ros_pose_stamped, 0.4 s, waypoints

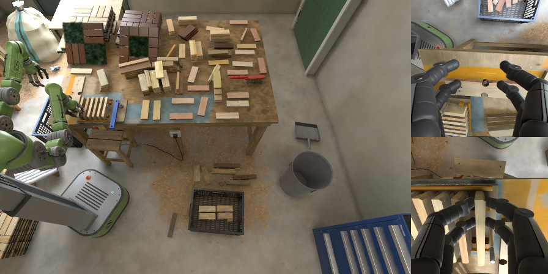R 449 149 819, 4 -7 -100, -50 87 -8, 10, tips 19 -12 146, 18 14 146, -18 14 146, -18 -12 146. L 504 460 914, -9 -5 -99, 87 49 -10, 62, tips 18 39 147, 18 -39 147, -18 -39 146, -18 38 146. Base. Camera 127 -971 2091, 40 20 -89, 47 -88 2
right_pose: {position: {x: 0.4495, y: 0.1487, z: 0.8187}, orientation: {x: -0.257, y: 0.966, z: -0.037, w: 0.009}}
right_gripper: {position: 0.0101}
right_thumb: {thumb_x: 0.0186, thumb_y: -0.0118, thumb_z: 0.1462}
right_index: {index_x: 0.0184, index_y: 0.0142, index_z: 0.1457}
right_middle: {middle_x: -0.0184, middle_y: 0.0140, middle_z: 0.1455}
right_ring: {ring_x: -0.0184, ring_y: -0.0120, ring_z: 0.1460}
left_pose: {position: {x: 0.5045, y: 0.4596, z: 0.9141}, orientation: {x: -0.504, y: -0.862, z: 0.045, w: 0.027}}
left_gripper: {position: 0.0617}
left_thumb: {thumb_x: 0.0183, thumb_y: 0.0386, thumb_z: 0.1468}
left_index: {index_x: 0.0184, index_y: -0.0391, index_z: 0.1467}
left_middle: {middle_x: -0.0184, middle_y: -0.0389, middle_z: 0.1464}
left_ring: {ring_x: -0.0184, ring_y: 0.0383, ring_z: 0.1463}
base: {forward: 0.0000, left: 0.0000, turn_left: 0.000}

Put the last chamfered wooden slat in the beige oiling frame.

right_pose: {position: {x: 0.4490, y: 0.1484, z: 0.8184}, orientation: {x: -0.257, y: 0.966, z: -0.037, w: 0.008}}
right_gripper: {position: 0.0153}
right_thumb: {thumb_x: 0.0186, thumb_y: -0.0149, thumb_z: 0.1464}
right_index: {index_x: 0.0184, index_y: 0.0176, index_z: 0.1461}
right_middle: {middle_x: -0.0184, middle_y: 0.0168, middle_z: 0.1459}
right_ring: {ring_x: -0.0184, ring_y: -0.0149, ring_z: 0.1462}
left_gripper: {position: 0.0620}
left_index: {index_x: 0.0184, index_y: -0.0400, index_z: 0.1467}
left_middle: {middle_x: -0.0184, middle_y: -0.0392, middle_z: 0.1463}
left_ring: {ring_x: -0.0184, ring_y: 0.0381, ring_z: 0.1463}
